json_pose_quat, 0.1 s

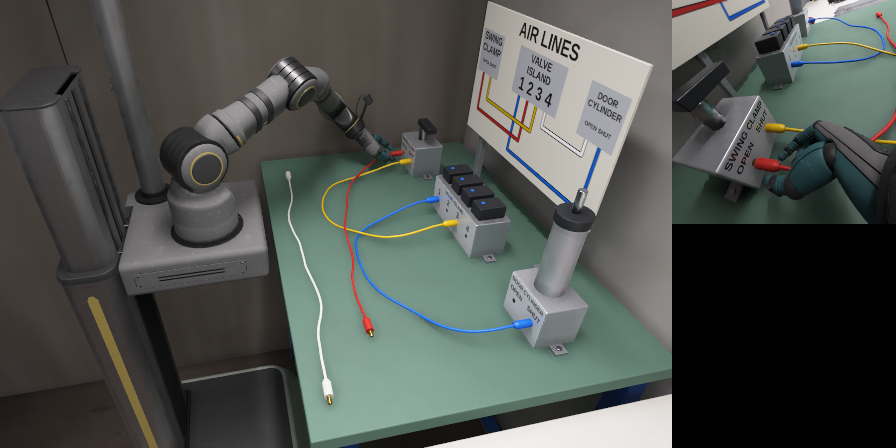R 569 313 42, 82 24 -52, 0 -91 -42, 13, tips 13 21 104, 13 58 105, 5 36 62. Base. Camera 154 -848 655, 17 80 -58, 98 -21 0
{"arm": {"position": [0.569, 0.313, 0.042], "rotation": [0.192, -0.865, 0.102, -0.452], "gripper": 0.013, "thumb": [0.013, 0.021, 0.104], "index": [0.013, 0.058, 0.105], "middle": [0.005, 0.036, 0.062]}, "base": [0.000, 0.000, 0.000]}

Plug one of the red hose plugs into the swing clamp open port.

{"arm": {"position": [0.561, 0.313, 0.041], "rotation": [0.187, -0.852, 0.108, -0.477], "index": [0.013, 0.057, 0.105], "middle": [0.005, 0.036, 0.063]}}
